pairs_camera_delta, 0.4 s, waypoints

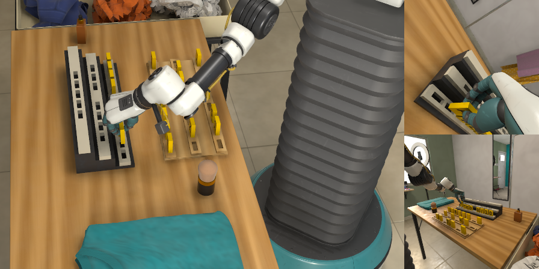R -210 -17 1745, -11 40 91, -98 11 -17, 6, tips 15 35 124, 24 56 125, 6 56 125, -10 43 56, -22 42 51. Base. Camera 1322, 6 -70 -71

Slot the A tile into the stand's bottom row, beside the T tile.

position x=+0 y=+5 z=+5 rotation rx=+0.1 ry=-0.3 rz=+1.2 grip=-6 thumb thumb_x=+1 thumb_y=+13 thumb_z=-4 index index_x=-2 index_y=-8 index_z=-3 middle middle_x=+0 middle_y=-6 middle_z=-3 ring ring_x=+0 ring_y=-1 ring_z=+0 little little_x=+1 little_y=-1 little_z=+1 | base forward=+0 left=+0 turn_left=+0.0
